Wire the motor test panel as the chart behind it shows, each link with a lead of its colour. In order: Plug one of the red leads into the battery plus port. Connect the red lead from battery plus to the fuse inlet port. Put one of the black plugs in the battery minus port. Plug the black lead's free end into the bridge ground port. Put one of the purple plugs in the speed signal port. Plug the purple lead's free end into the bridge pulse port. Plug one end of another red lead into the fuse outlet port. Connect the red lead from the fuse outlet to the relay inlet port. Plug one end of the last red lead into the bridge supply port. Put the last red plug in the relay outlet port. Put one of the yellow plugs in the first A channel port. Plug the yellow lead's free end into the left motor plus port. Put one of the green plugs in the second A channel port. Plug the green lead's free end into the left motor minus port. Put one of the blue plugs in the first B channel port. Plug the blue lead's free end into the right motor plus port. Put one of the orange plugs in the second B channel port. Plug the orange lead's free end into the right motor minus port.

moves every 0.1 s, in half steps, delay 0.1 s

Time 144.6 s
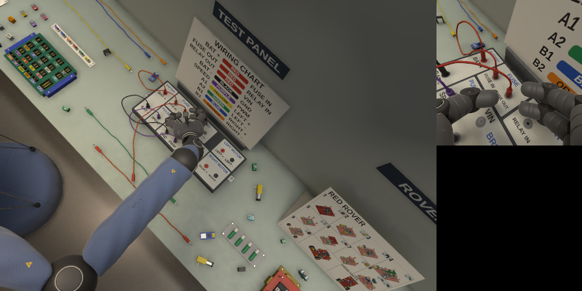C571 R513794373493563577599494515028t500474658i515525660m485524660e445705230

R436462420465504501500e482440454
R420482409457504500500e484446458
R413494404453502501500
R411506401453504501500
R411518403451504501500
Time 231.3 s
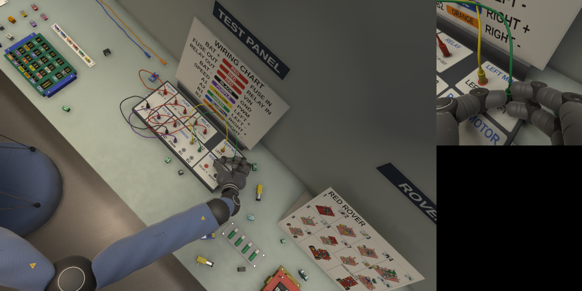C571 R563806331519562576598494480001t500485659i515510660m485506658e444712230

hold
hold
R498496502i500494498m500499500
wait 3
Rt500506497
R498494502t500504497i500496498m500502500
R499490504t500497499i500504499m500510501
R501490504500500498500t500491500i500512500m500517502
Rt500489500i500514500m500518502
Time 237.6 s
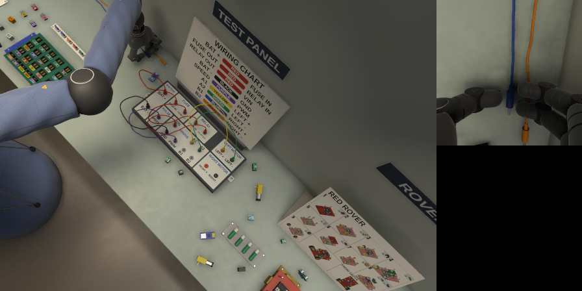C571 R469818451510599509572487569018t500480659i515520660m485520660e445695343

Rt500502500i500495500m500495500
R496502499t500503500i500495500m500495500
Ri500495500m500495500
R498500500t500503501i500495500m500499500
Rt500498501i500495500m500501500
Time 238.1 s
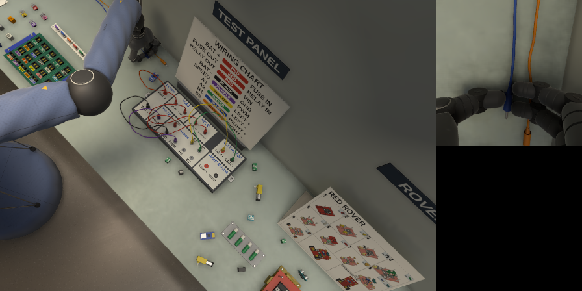C571 R469819451510599509572487569007t500484657i515513660m485513660e445696343

Rt500499501i500499500m500499500
Rt500501500i500498499m500496499
Rt500502499i500498498
R498498500
R498494500t500503500m500497499
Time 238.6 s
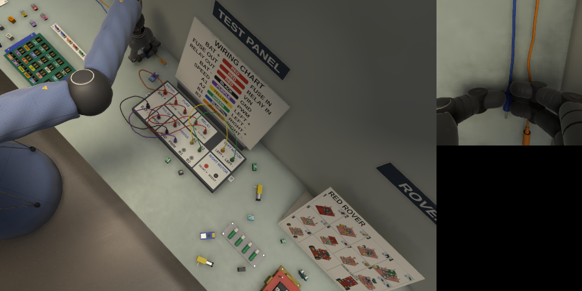C571 R469819452510599509572487569005t500484658i515510660m485512660e445696343

R496486497
R495470493502502498500t500503499e506486489
R495452485506504499500i500497499m500496498e516474470
R493432464512508500500
R491414443516512501500t500504498
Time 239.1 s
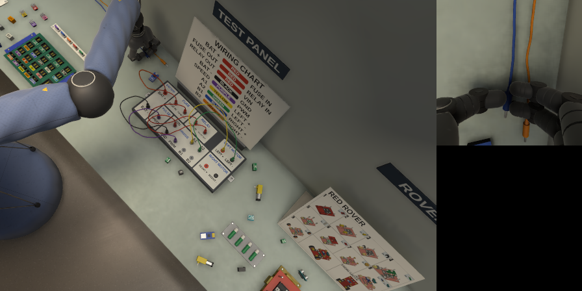C571 R468814450511599511572485567004t500485658i515510660m485511660e447692339

R489404429520514504500e540468367
R486400422522516504500e534466354
R487396420524518505500e527474348
R485396418526518505500t500505497i500496498m500495498e517480346
R490400415525516507500e507482345
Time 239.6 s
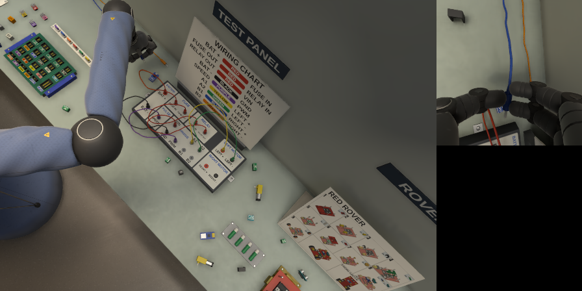C571 R466786430512595530582473551003t500485658i515509660m485511660e457680294

R491412411525516507500e498490341
R506428407525516507500e489492343
R515462401523514508500e480512337
R524486395523514508500e470528337
R531500392523514508500e460538338
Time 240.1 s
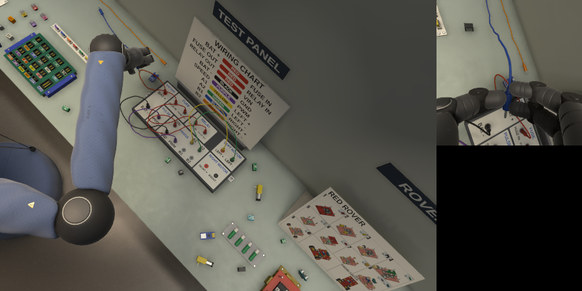C571 R467769408514587547589469533003t500484658i515509660m485510660e455679260

R535504391523512508500e451544342
R536506389524512511500e440540344
R534510384524512511500e429536350
R536510379524512511500e420534354
R540510377526512511500e416528366
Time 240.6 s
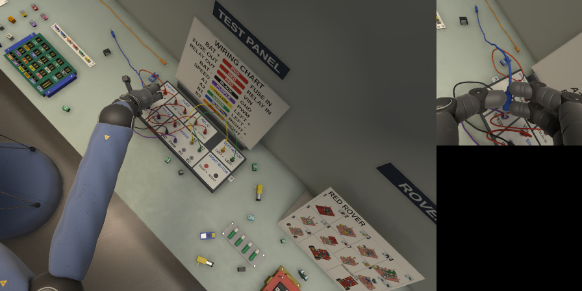C571 R476771378513577563595471515003t500484658i515509660m485510660e441688219

R547512383526512511500e418522385
R555518396528512512500e428520409
R572528424530512514500e457522449
R589542452530514516500
R600552478530512516500
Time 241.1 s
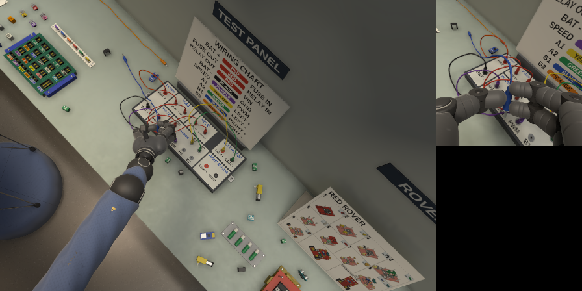C571 R491775350514561578598481498003t500484658i515509660m485510660e422694192

R595558492528510514500
R572562497522508510500
R545562500515506507500
R522560500509504504500e519532530
R508554502
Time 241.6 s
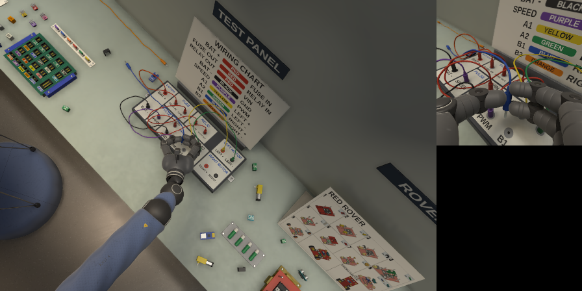C571 R513793346513544589599495487003t500484658i515509660m485510660e428705200

R504538503
R501522504500502500500
R498510502
R498500502
hold
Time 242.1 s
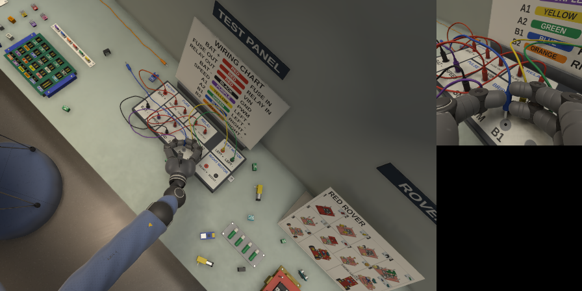C571 R514801346514543589599496486003t500484658i515509660m485510660e429708203

hold
hold
R498498498500500498500
R497502493
R498504491500500498500
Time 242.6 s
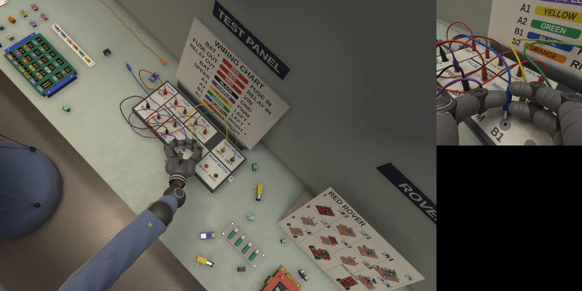C571 R515801346514543589599496486003t500484658i515509660m485510660e429708203

R498504491
R497506495500498498500
R498508500
R498506502
R496500499
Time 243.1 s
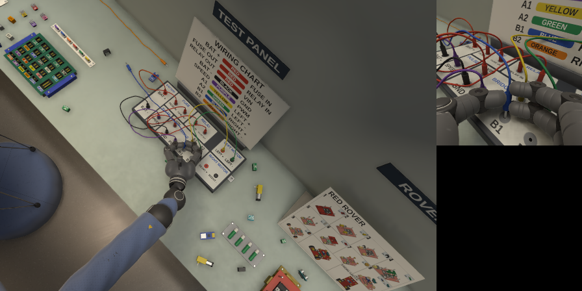C571 R515804344514542590599495487003t500484658i515509660m485510660e429709203

R495496495
R496496491
R496498487
R497498485498502500500
R497498485
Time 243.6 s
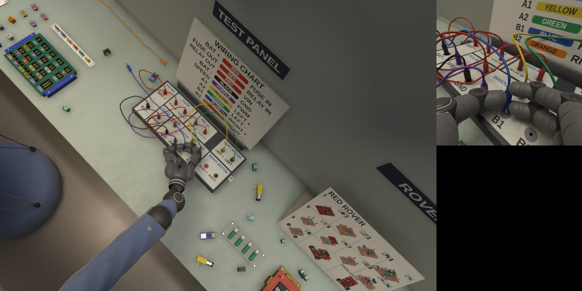C571 R514804342514542590599495487004t500484659i515509660m485511661e428709202

R496500487496500501500
R498504491489498502500
R499506496483500503500
R496508497477500502500
R496510497477500504500
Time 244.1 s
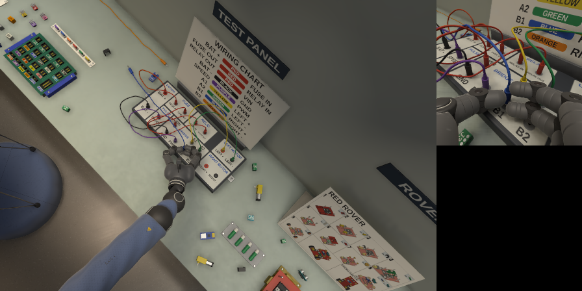C571 R514805340514552584599495487001t500484659i515509660m485506658e428706201

R496512497479500504500
R498518498481500502500e518488522
R498522500485500501500
R498522502487500502500
R496516499
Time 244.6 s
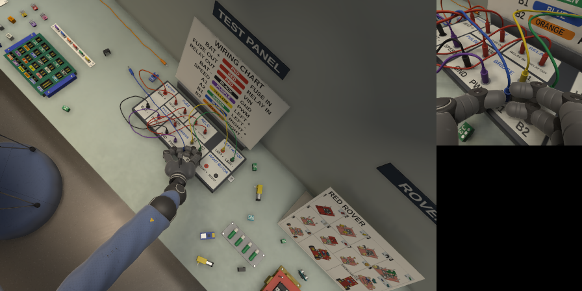C571 R514807339513562577599495488002t500484659i515509658m485506658e430703204

R496512499
R496504499500500500500
R496494499504500499500
R496488501504500499500
R497484504
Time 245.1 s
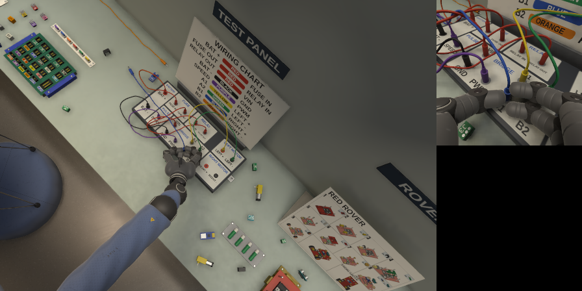C571 R514807339512562577599495488002t500484659i515509659m485506658e430703203

R497484504
R497486504t500506497
Ri500495498
Rm500499500
R498496500
hold
Rt500506497
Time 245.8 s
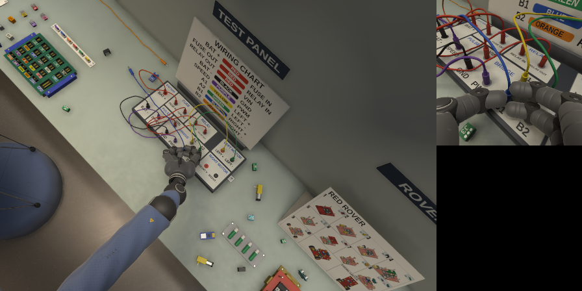C571 R514805339513562578599495488000t500485659i515509660m485505658e430702203

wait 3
Ri500494498m500499500
hold
hold
Rt500504498i500497498m500502501
R500494502t500497499i500505499m500510501
Rt500491500i500513500m500518502
Rt500489500i500515500m500518501
Rm500512501
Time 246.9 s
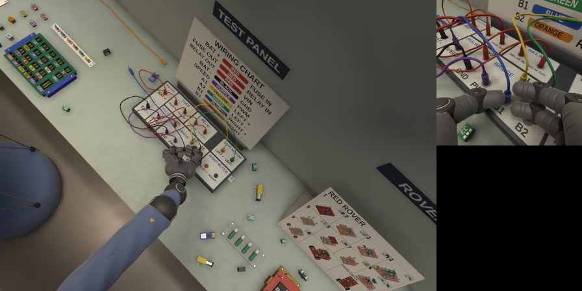C571 R514805340513562578599495488019t500478659i515519660m485519660e430702203

hold
Ri500502500
hold
R498496502
hold
R496492497
R496488491
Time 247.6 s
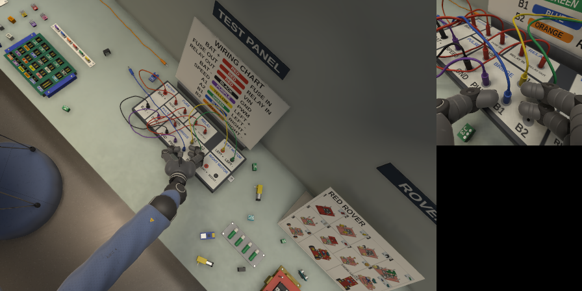C571 R514805340513562578599495488028t500474659i515525660m485524660e430702203

R495472483
R492452476
R487432481497494493500
R481418494493486484500
R471422525484470468500
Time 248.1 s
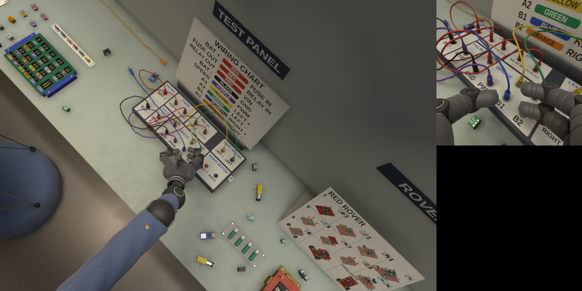C571 R512794335513562577599491491028t500474659i515525660m485524660e426699197

R459446555473452450500e527468530
R450470582467436439500e544468555
R446486591464428434500e554472569
R441496593463422436500e558472582
R442496591465420440500e558468589
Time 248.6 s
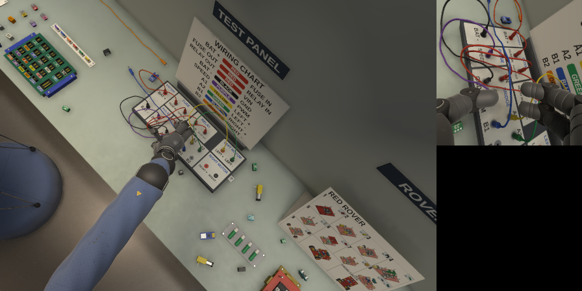C571 R501785352510575565573450546029t500474659i515525660m485524660e432690205

R444494591466418443500e556460600
R441498593465414447500e556458611
R443494593467410451500e554450624
R443494595466410455500e550448634
R442500591467410459500e542448642
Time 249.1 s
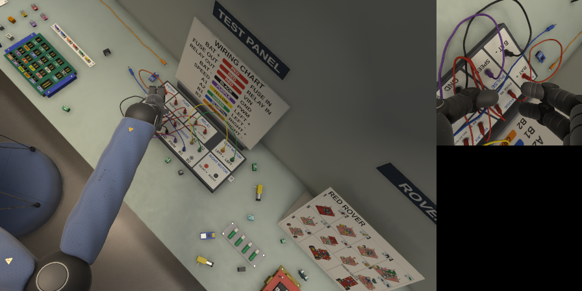C571 R486785376507588546487455588029t500474659i515525660m485524660e447679233

R444496589470408464500e533446649
R447496587472408468500e523448647
R445496585471408472500e519484646
R445498585472406476500e514512639
R447498586473406483500e504496647
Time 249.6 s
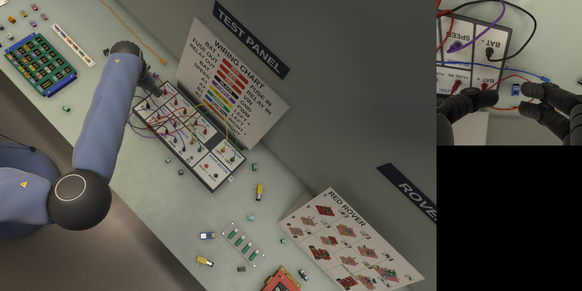C571 R472785399504597526413491549029t500474659i515525660m485524660e455667271

R447500586474408487500
R449502584476410489500
R453514573479420492500
R465532552485440495500
R477550534490458498500e485514581
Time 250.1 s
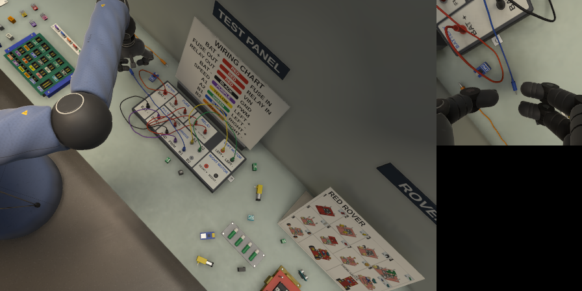C571 R459788420501600506404503472029t500474659i515525660m485524660e453662310

R484562521494472501500e491530557
R487566516496480499500e493538548
R489566514496484499500e494542540
R489556514498486500500e492536539
R492540511498490500500e495528527
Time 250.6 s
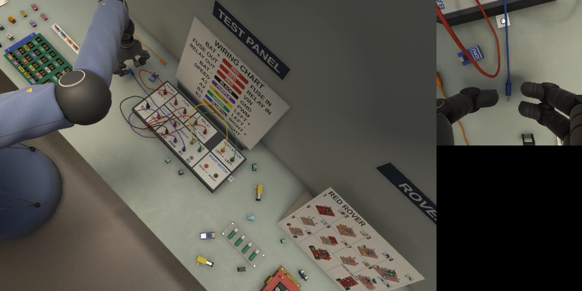C571 R456805425500600500413500450029t500474659i515525660m485524660e450668327

R495524505
R496508501500498498500
hold
hold
hold
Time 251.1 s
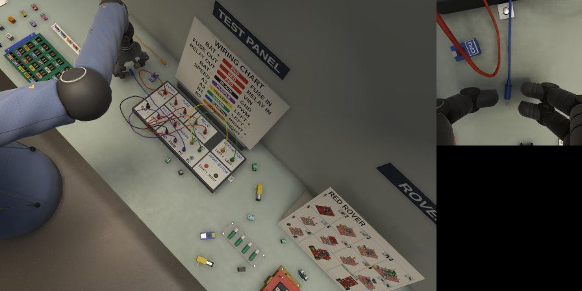C571 R455810426500600500415500447029t500474659i515525660m485524660e449672330

R497518504500502500500t500506500i500495500m500495500
R497536504
R498540502500502500500t500506500i500495500m500495500
R498530502i500495500m500495500
R496518499t500502500i500495500m500495500
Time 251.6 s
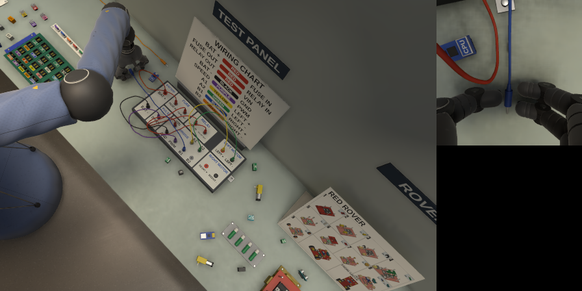C571 R455817427500600500415500448018t500480659i515520660m485519660e449676332

R498506500t500503500i500495500m500495500
R498500500t500503500i500495500m500495500
Rt500504500i500495500m500495500
Rt500504500i500495500m500495500
Rt500499500i500495500m500499500
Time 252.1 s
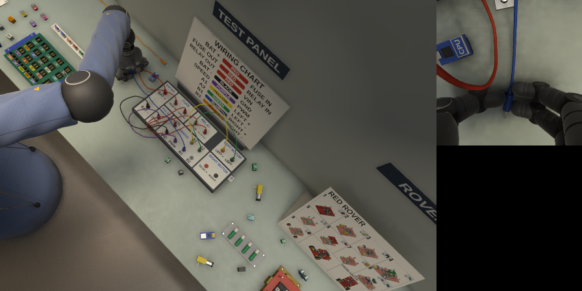C571 R455819427500600500415500448007t500484659i515513660m485513660e449678332

Rt500501499i500499499m500498499
Rt500503498i500497498m500497498
hold
Rt500504498m500497499
hold
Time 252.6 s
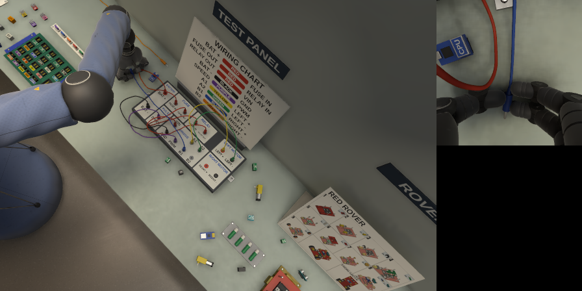C571 R455819427500600500415500448005t500484659i515511660m485512660e449678332

R496492501
R498484500500502500500
R501466496502508500500
R502446490504518499500
R510418480513540498500e517464432
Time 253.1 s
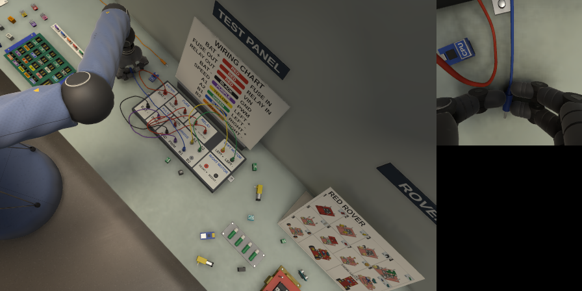C571 R456814426500600501413501452005t500484659i515511660m485512660e449677330

R514396468518560499500e524464395
R520378459524576503500e525470368
R523374454527584507500e521482359
R526376450528586512500e514486354
R529390444528584515500e506488354
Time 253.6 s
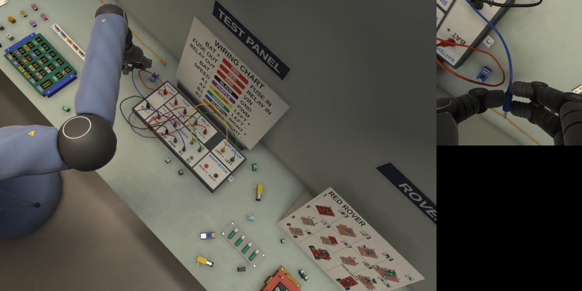C571 R461785417505598520401502513005t500484659i515511660m485512660e455667301

R538422432527580517500e499502357
R544452421529576520500e493518348
R548478411528572522500
R553490404528568524500
R556498401530566526500e469558345
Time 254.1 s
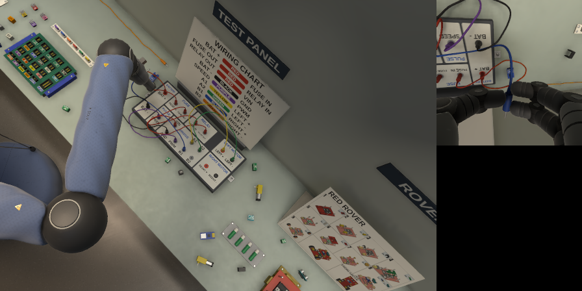C571 R473770396510591539436476573005t500484659i515511660m485512660e454669261

R556500399531564530500e458552347
R557500395532566533500e449552354
R560500389534568537500e440552358
R565498384537568542500e430550364
R567500383538568546500e426544376
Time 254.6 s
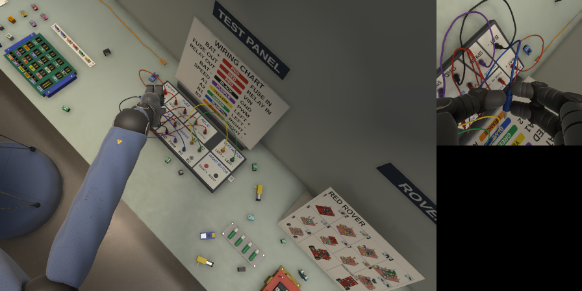C571 R489770368514581557501442582005t500484659i515511660m485512660e442682222

R571504387539568550500e427540394
R582512404542566555500e446538422
R593522420546564560500e461534450
R604532436548562566500
R608538447548560568500
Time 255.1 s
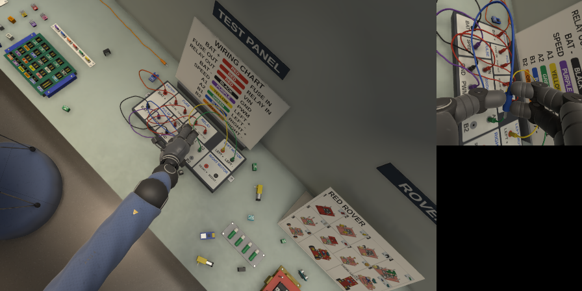C571 R512774342518563575573440533005t500484659i515511660m485512660e426692197

R602546456546552568500
R589548462541544561500
R564554474530530544500
R537560487519518526500e517542530
R519564496511512514500
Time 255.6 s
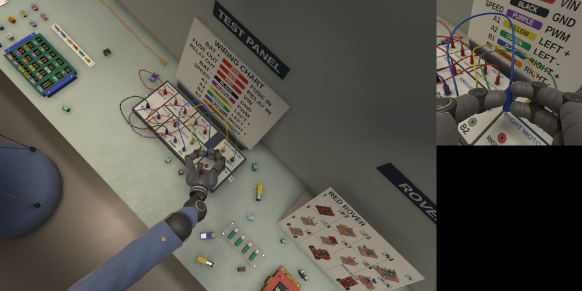C571 R536787331521545587598485485005t500484659i515511660m485512660e427703200

R510560500507508507500
R504548501503504505500
R502530500502502502500
R498512502
R496502501
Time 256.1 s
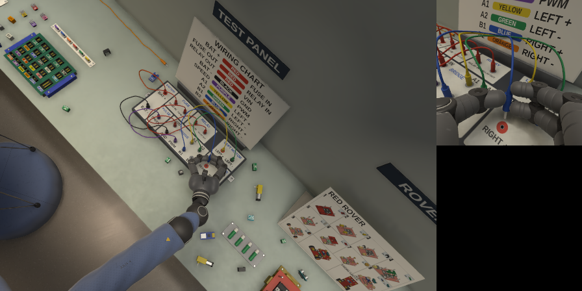C571 R539800330522543588598492480005t500484659i515511660m485512660e430711204

hold
hold
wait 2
R496500497
R495504493
R494508491
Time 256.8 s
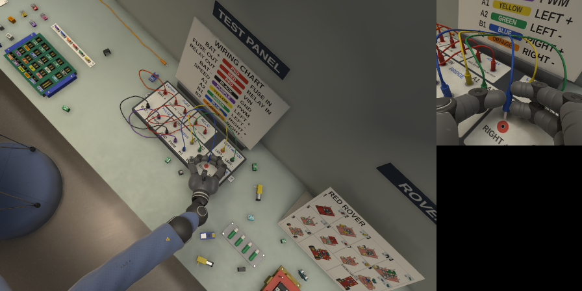C571 R538801330522543588598492479005t500484659i515511660m485512660e429712204

R493508493500500498500
R494508497
R496508501
R498506502
R496502497
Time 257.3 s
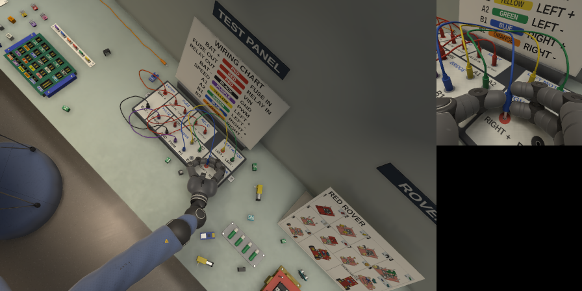C571 R538804329522542588598492480005t500484658i515511660m485512660e429713204

R495498493
R496496489
R496494489
R494496487
R494498487498500500500t500505498i500497499m500496498
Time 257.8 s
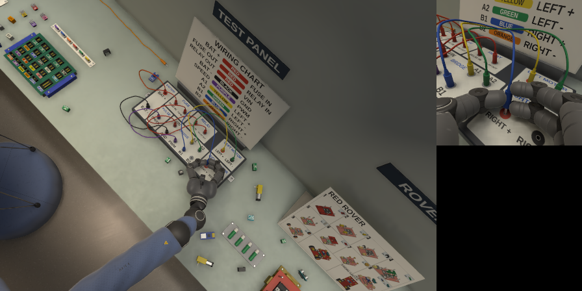C571 R537804327522542588597492479004t500484659i515510660m485511660e428713203

R494500487496500501500i500496499
R496502491489500502500t500506497m500496498
R497504493483500505500m500496498
R499508496478500506500e517478518
R498512498478500506500i500495498m500498500
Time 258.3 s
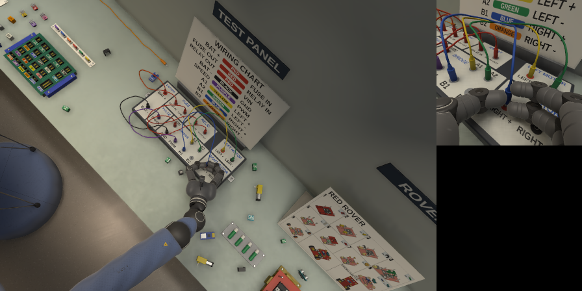C571 R537805324521549585598492480002t500485659i515510660m485507658e428710202

R498514500479500504500
R496520499481500504500
R498522502485500503500
R498524502489500504500
R498516502491500502500
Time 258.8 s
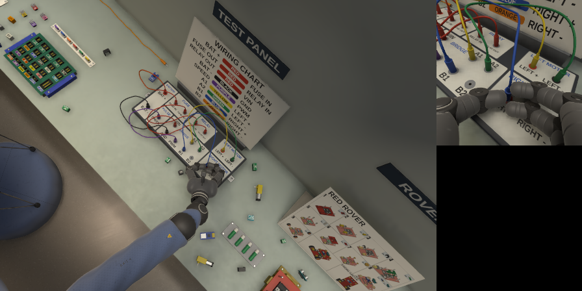C571 R537807323519562576598492481001t500484659i515510658m485506658e432705206

R496514501496500501500
R496506501502500500500
R498496502504500499500
R497490504
R497484504
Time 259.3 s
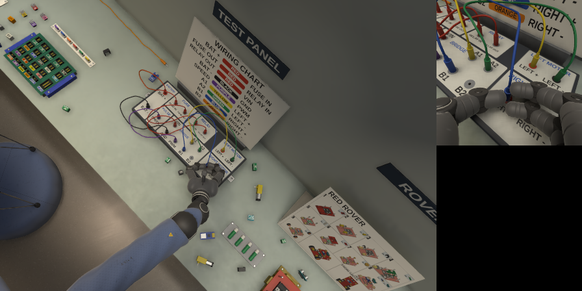C571 R537807323519562576598493481001t500484659i515510658m485505658e431705206

hold
R497486506t500507497
hold
Ri500495498
R498496502m500499500
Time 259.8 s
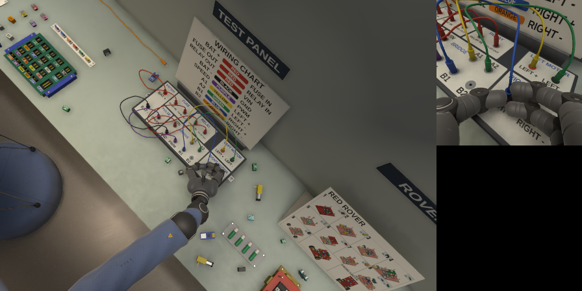C571 R536806323519562576598493481000t500485660i515510660m485505658e431705205

hold
hold
R498496502
hold
R498496500
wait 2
Rt500507497i500494498
R498494502t500505497i500496498m500502500
R499492506t500497499i500504499m500510501
R501490506t500490499i500512499m500517502
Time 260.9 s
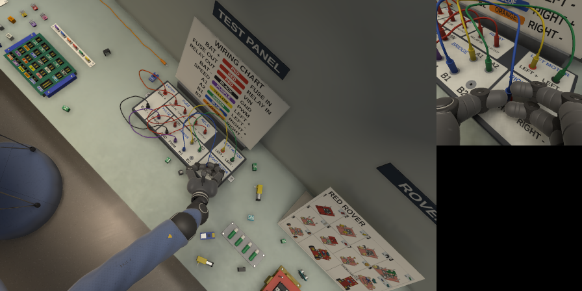C571 R536806323519562576598493481000t500486660i515510661m485505658e431705205

Rt500488500i500514500m500517502
Rt500491500m500512501
hold
hold
hold
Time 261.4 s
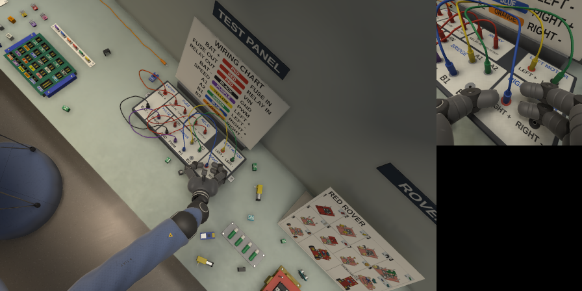C571 R537805324519562576598493481027t500474659i515524660m485524660e431705205

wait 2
R496492497
R493486493
R493470484
R490452476
R479432473497496495500
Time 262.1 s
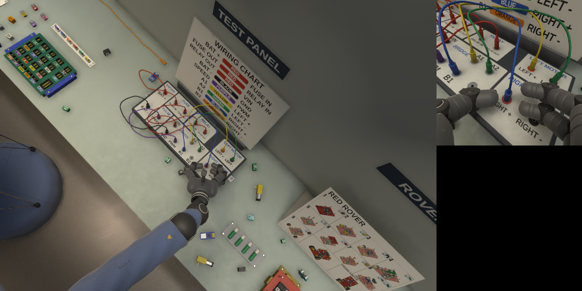C571 R536803322519562576598493481029t500474659i515525660m485525660e430704203

R460420484492490488500
R432422503484480479500
R404432524475468469500
R391446548468460463500e490466486
R390458566467456461500
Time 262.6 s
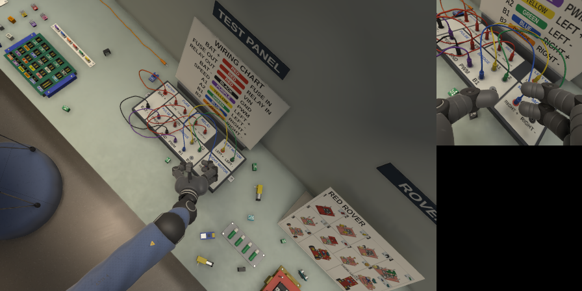C571 R519783321519569570596473500029t500474659i515525660m485525660e421693191

R398470586466452463500
R407482602464450465500
R417486614466448467500e566480580
R422488619466446467500e573476597
R432490621467446471500e576474614
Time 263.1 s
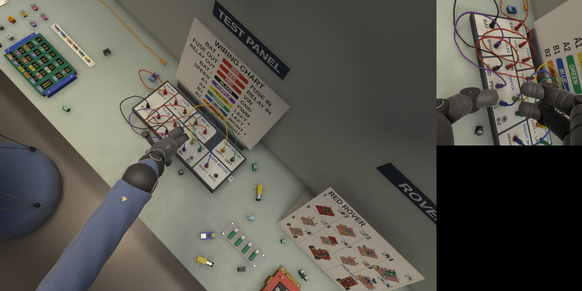C571 R497778343517581557574452546029t500474659i515525660m485525660e429690201

R442496621468448474500e575486628
R455500618470450476500e569486638
R461500617471452480500e562478642
R466500616473452483500e554472653
R466502612475454483500e544470655
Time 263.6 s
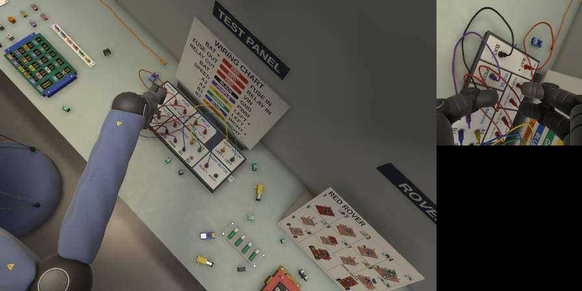C571 R483778374515590540530457585029t500474659i515525660m485525660e448684236

R469500610474454485500
R467500608474452487500
R469500608476452487500
R473502607478452490500e504474660
R486506605477454492500e494472658
